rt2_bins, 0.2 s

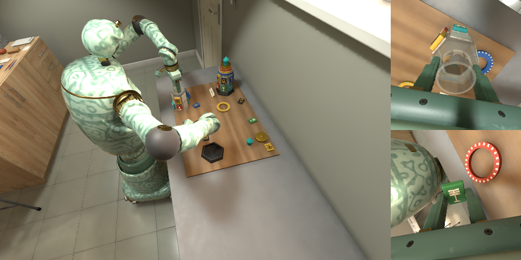R 249 -318 92, -33 64 -70, 49 -52 -70, 31. L 384 -76 168, 0 0 -100, 19 98 0, 52. Base. Camera 45 -826 787, 30 55 -78, 80 -59 -11

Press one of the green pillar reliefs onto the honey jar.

0 156 158 123 158 96 155 255 128 128 128 128 128 128 159 128 128 128
